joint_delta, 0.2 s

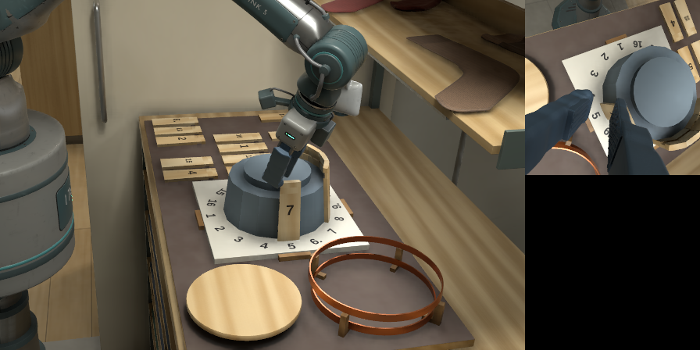R joints 29 46 75 12 79 2, 560 -233 183, -21 35 -91, 60 79 17, 24. Torso joints 247. Base. Camera 347 -1234 701, 16 87 -46, 99 -15 5

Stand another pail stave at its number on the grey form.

R474475537461448455500
